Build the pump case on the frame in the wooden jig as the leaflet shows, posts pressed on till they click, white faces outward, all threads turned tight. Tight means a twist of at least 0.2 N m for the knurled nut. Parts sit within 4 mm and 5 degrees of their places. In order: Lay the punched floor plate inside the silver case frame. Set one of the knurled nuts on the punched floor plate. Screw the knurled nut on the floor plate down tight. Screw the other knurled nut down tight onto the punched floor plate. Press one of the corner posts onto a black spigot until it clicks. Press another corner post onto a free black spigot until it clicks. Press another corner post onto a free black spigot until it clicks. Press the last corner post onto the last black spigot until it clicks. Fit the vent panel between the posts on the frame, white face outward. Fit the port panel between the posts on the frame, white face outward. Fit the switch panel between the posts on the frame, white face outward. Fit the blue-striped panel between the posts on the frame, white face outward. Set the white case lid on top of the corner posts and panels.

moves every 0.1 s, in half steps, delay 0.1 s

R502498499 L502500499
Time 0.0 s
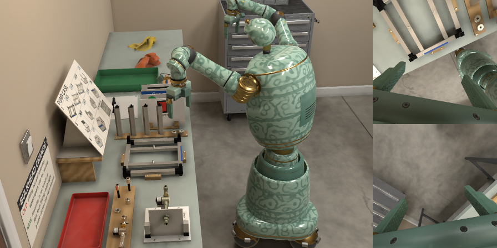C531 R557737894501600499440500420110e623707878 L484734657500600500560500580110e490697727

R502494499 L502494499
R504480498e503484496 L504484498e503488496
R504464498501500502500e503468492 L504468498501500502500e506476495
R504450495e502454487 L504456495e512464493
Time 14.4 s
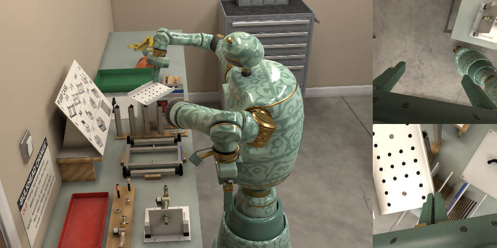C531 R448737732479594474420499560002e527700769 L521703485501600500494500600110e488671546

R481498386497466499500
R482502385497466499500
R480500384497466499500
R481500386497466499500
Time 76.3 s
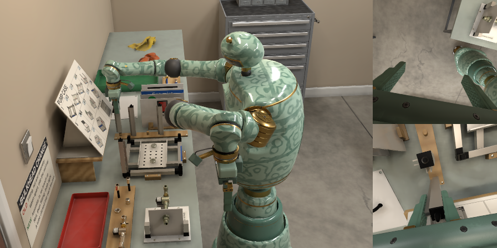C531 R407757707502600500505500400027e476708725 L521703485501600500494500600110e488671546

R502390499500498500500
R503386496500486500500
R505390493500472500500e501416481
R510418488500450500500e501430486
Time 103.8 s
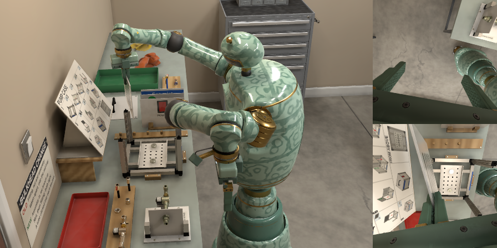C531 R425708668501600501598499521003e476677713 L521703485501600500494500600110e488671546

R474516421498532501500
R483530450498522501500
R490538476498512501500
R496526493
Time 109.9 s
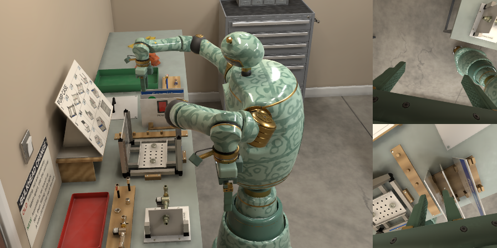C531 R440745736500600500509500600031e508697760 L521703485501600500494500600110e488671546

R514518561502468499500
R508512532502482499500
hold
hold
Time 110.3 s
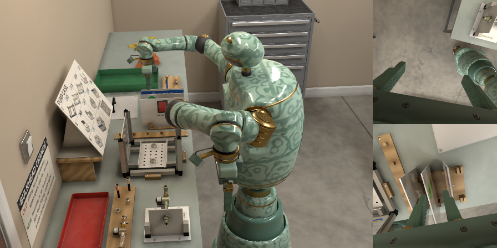C531 R442748744500600500494500600031e512698763 L521703485501600500494500600110e488671546

hold
R520504494
R544514488503502501500
R567526485
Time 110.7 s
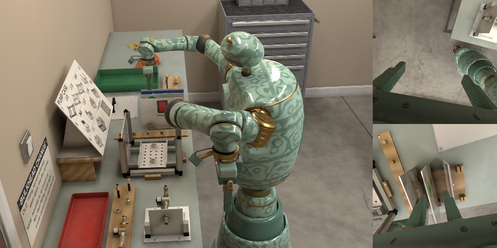C531 R446750743500600501494499600031e515699764 L521703485501600500494500600110e488671546

R575534483503502501500
R559546487
R534552491
R514554497
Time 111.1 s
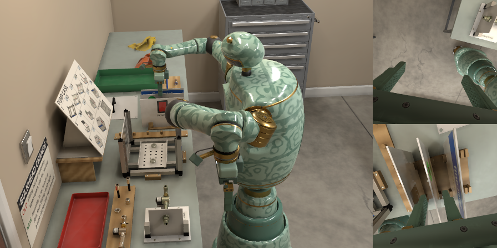C531 R458759740499600503495497600031e525702768 L521703485501600500494500600110e488671546

R504548500
R503530501
hold
hold
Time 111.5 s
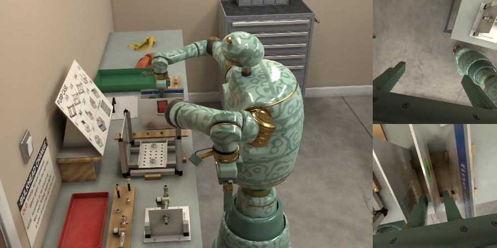C531 R458766740500600502495498600031e525704768 L521703485501600500494500600110e488671546

hold
R500498500500500500469
hold
hold
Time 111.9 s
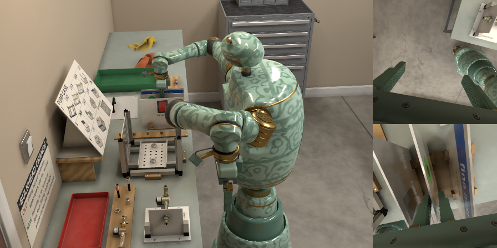C531 R458765740500600502495498600002e525704768 L521703485501600500494500600110e488671546

hold
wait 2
R502478499
R501454497
R501426497
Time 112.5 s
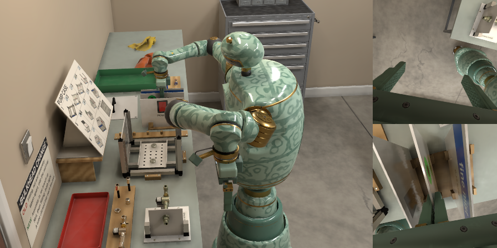C531 R458761740500600503495497600003e525703768 L521703485501600500494500600110e488671546

R501406497
R501392497
R501388497
R501388497
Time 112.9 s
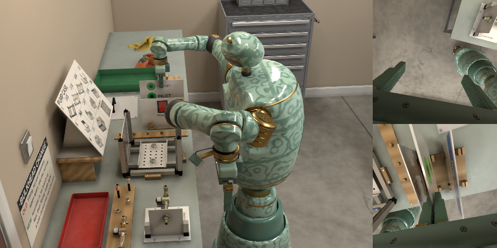C531 R458740740500600502495498600003e524699767 L521703485501600500494500600110e488671546

R500390496
R501390493
R501392484e480446483
R500410457e474436477
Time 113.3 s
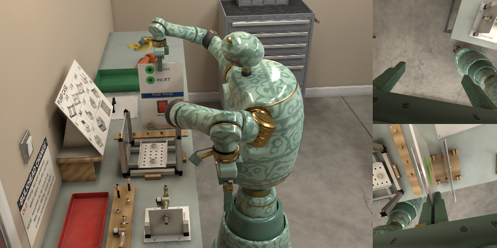C531 R458717738500600502495498600003e519691765 L521703485501600500494500600110e488671546

R499432428e475438475
R496462407e466450470
R495484396498500501500
R497498391
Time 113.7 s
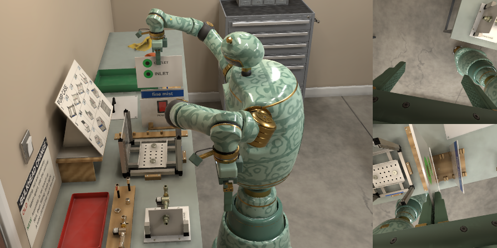C531 R457708720500600503495497600003e512680759 L521703485501600500494500600110e488671546

R496500389
R495500387
R495500387
R496500389
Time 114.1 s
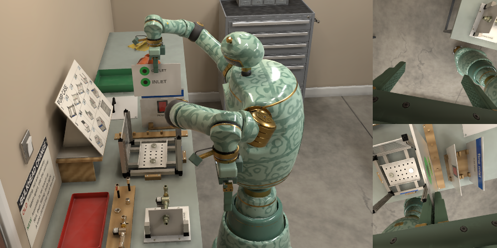C531 R456708697500600503495497600003e499678749 L521703485501600500494500600110e488671546

R496498389496500500500
R496498389
R496500389
R496500389
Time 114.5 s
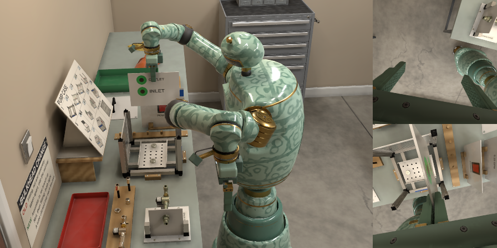C531 R455708674500600502495498600003e486676734 L521703485501600500494500600110e488671546

R495500387
R495500387
R496498389496500502500
R496498389
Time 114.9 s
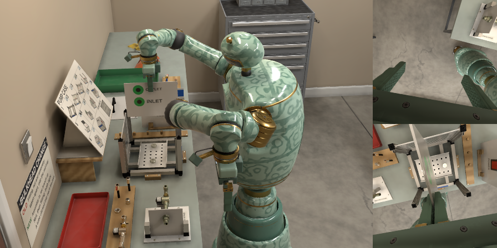C531 R454708650500600501495499600003e478674715 L521703485501600500494500600110e488671546

R495500392
R495508401
R496516419e486520426
R496528450e487526455
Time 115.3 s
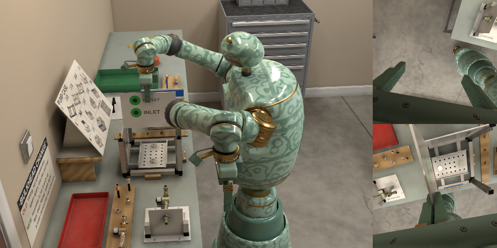C531 R453709630499600501495499600003e474675696 L521703485501600500494500600110e488671546

R499536476
R498526492
hold
hold
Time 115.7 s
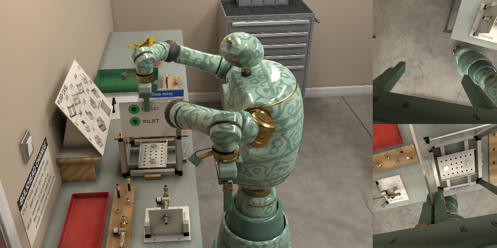C531 R453715627499600500495500600003e473679694 L521703485501600500494500600110e488671546

hold
R501500502
R501506502499502498500
R501510502
R501510502
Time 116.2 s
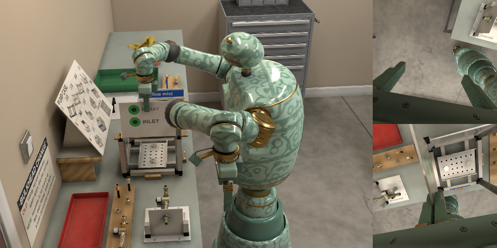C531 R453716627500600500496500600003e472680694 L521703485501600500494500600110e488671546

R501510502
R503510501
R502510499
R500510500
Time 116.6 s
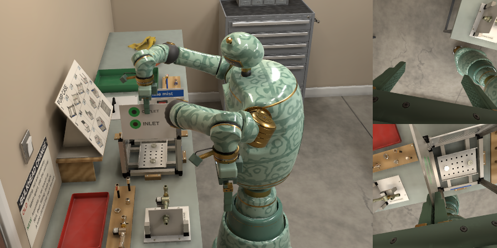C531 R453718627500600500496500600003e472681695 L521703485501600500494500600110e488671546

R500510500
R501510502
R503508501
R502504499
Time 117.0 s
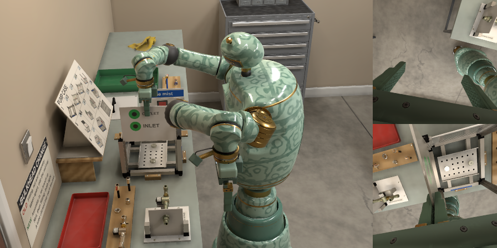C531 R453721627500600500496500600003e471683695 L521703485501600500494500600110e488671546

hold
hold
R501502502
R501518502
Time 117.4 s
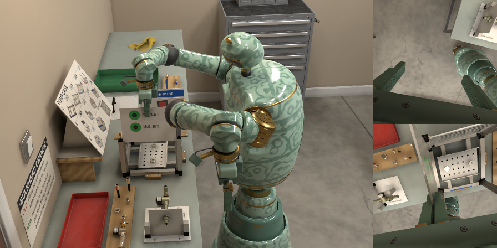C531 R453721627500600500496500600003e471683695 L521703485501600500494500600110e488671546

R500538500
R502560499
R502574499
R500580500
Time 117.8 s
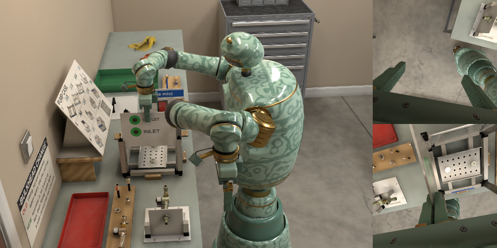C531 R453731627500600500496500600003e470691696 L521703485501600500494500600110e488671546

R500580500
R500580500e496562505
R502578499
R502564499
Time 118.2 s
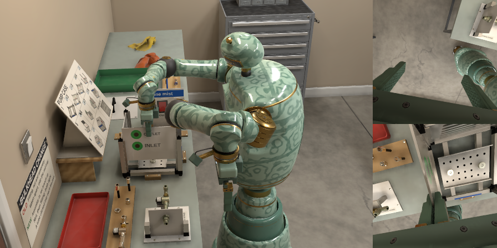C531 R453749627500600500496500600003e469704697 L521703485501600500494500600110e488671546

R502550499
R501536497
R501526497
R501512497
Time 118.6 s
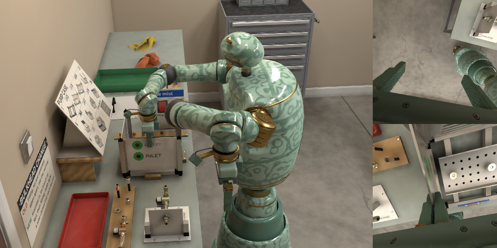C531 R453759627500600500496500600003e469709697 L521703485501600500494500600110e488671546

hold
hold
R502504499500500500528
R502502499
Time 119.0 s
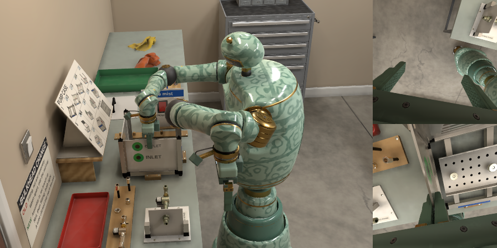C531 R453759627500600500496500600005e469709697 L521703485501600500494500600110e488671546

R500498500
R500490500
R501472502
R503454501
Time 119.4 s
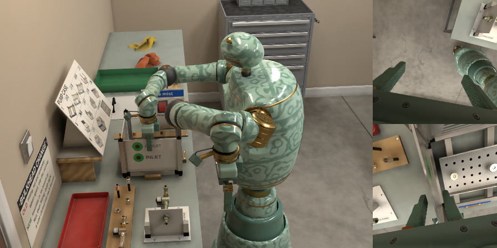C531 R453759626500600500496500600031e469708697 L521703485501600500494500600110e488671546

R502432504498504501500
R501422511499512503500
R504436538500536504500
R507462564502560508500
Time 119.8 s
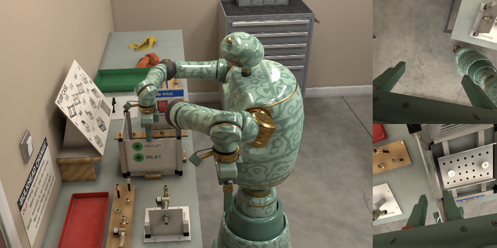C531 R453745628499600500503500600031e469699700 L521703485501600500494500600110e488671546

R508486579503574510500
R509496586504580512500
R510502587506582511500
R510502587507582510500
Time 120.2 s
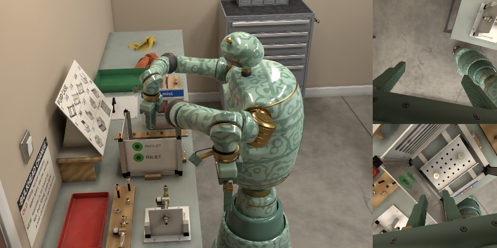C531 R454741645492600504554501584031e472700715 L521703485501600500494500600110e488671546

R510502587510582506500e520486555
R513504588512582505500e522476550
R515502589512582505500e524472550
R515502589513582502500e525474548
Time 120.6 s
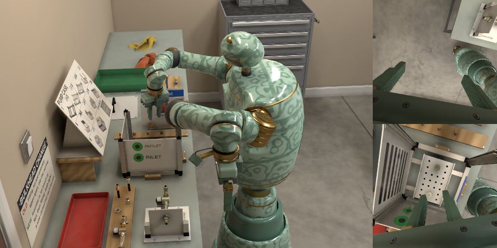C531 R457742663493598516592500539031e477696726 L521703485501600500494500600110e488671546

R514502587513582500500e527478547
R516502586513582500500e529484546
R518500586512580498500e531486547
R519500583512580496500e534490548
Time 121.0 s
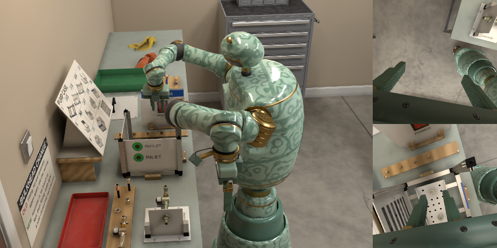C531 R460743682505596527598500481031e483693737 L521703485501600500494500600110e488671546

R519500583512582493500e533504546
R518502581511582492500e536512547
R520502580508580489500
R519500578508580489500
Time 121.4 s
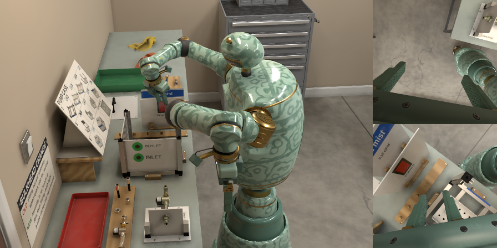C531 R463743699526593525570500429031e491694747 L521703485501600500494500600110e488671546

R519502576507578487500
R517502570505574488500
R512500557504562491500
R509498543503546494500
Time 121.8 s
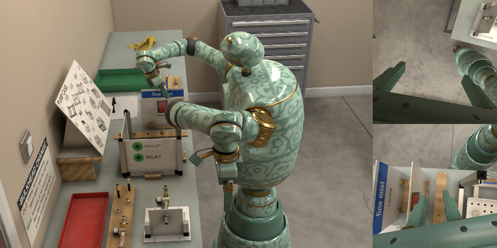C531 R467743714544589509521499402031e501698756 L521703485501600500494500600110e488671546

R505498522500524496500
hold
R500500500500500500500
hold
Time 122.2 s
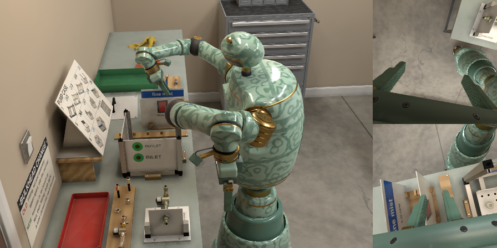C531 R468743718547588502505499400031e503698757 L521703485501600500494500600110e488671546

R500502500
R491508509
R479520520
R465532532497500499500
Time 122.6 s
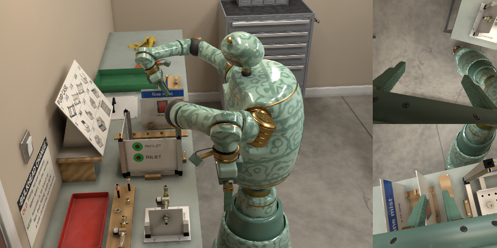C531 R466744720547588502506499400031e502699757 L521703485501600500494500600110e488671546

R458544540
R467550536
R484552526500498500500
R504550516
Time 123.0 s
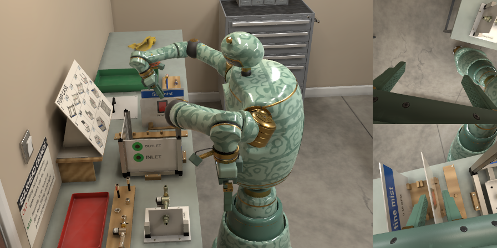C531 R459754727548588501505498400031e500703755 L521703485501600500494500600110e488671546

R515546508
R520542503
R519536501
R513520500
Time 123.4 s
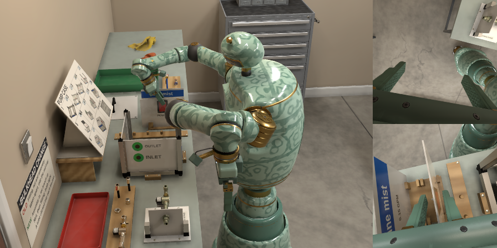C531 R462764729548588501506498400031e503707757 L521703485501600500494500600110e488671546

hold
hold
R500500500500500500469
hold
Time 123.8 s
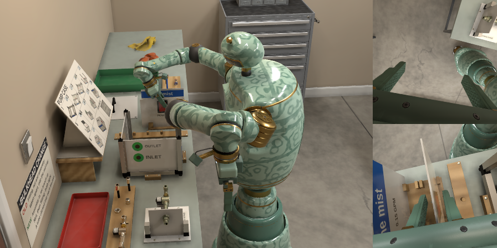C531 R463765728548588501506498400031e503708758 L521703485501600500494500600110e488671546

hold
hold
hold
hold
R501478502
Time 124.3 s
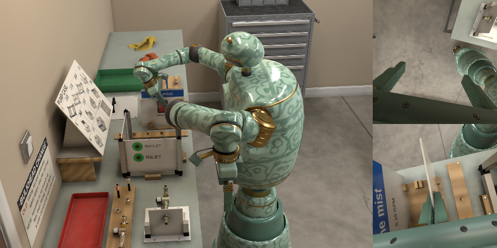C531 R463765728548588500506497400003e503708758 L521703485501600500494500600110e488671546

R501452502
R499422503
R501402502
R501390502500500500500e504430498
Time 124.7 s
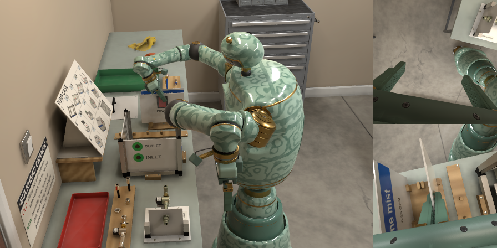C531 R463754729548588501506498400003e504701758 L521703485501600500494500600110e488671546

R500386500e503414492 Le500500500
R500384500e505404484
R501386502500498500500e506400477
R500388500500494500500e507398467
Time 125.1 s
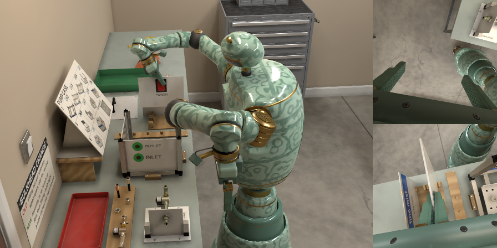C531 R463730729548588500506497400003e505682755 L521703485501600500494500600110e488671546

R499390498500486500500e508394455
R496410488502462499500e502408447
R493436479503438501500e494426445
R490468472503422501500
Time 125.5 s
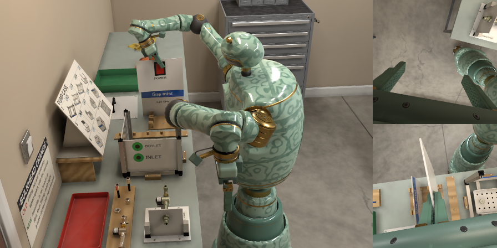C531 R462710728547588510525497403003e505663745 L521703485501600500494500600110e488671546

R487486471503418501500
R486496469500418500500
R485498467500418500500
R487498466501418502500
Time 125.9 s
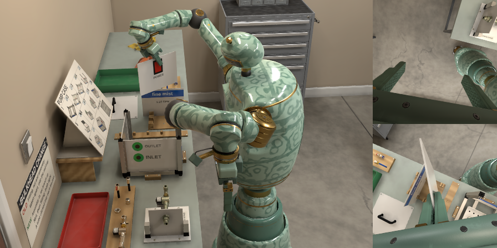C531 R459707722533588535575498434003e504658739 L521703485501600500494500600110e488671546

R484498465501418502500e500498500
R483498464500418500500
R483498464500418500500
R484498461498418501500
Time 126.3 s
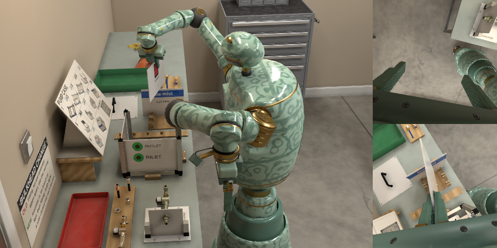C531 R455707714506588548599498489003e504657739 L521703485501600500494500600110e488671546

R483498459498418501500
R485498458500418500500
R485498458500418500500
R486498456498418501500
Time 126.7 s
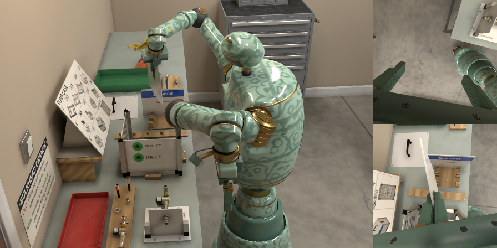C531 R452707705478588542587498549003e506659742 L521703485501600500494500600110e488671546

R487498453498418501500
R487498453500418500500
R489500454500418500500
R489506454500420500500
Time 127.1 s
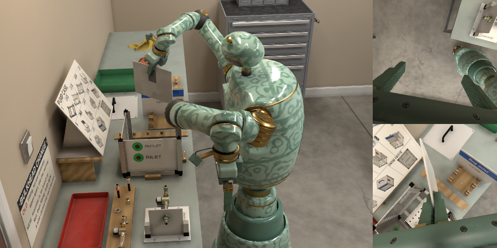C531 R448707695458588522544499590003e507664747 L521703485501600500494500600110e488671546

R491512457498426501500
R495526469498446501500
R498536483499470498500
R501528493
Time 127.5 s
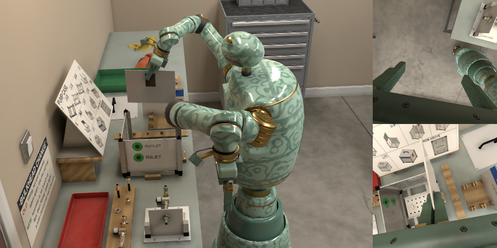C531 R447711687453588500499500600003e507670751 L521703485501600500494500600110e488671546

R502510499500498500500
hold
hold
hold
